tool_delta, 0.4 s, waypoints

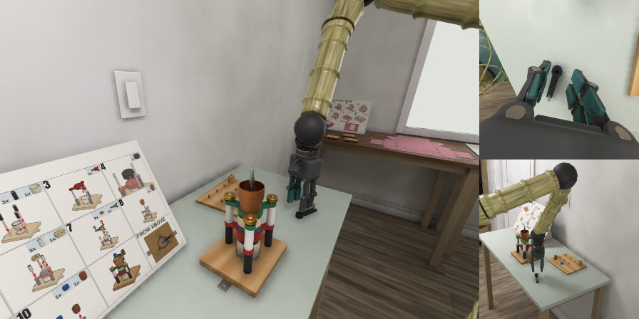R 204 360 608, 0 100 -1, -52 1 85, 40. Base. Camera 423, 1 35 94, 100 -3 0

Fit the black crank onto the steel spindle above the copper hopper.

R498495513500500500500 B500500500
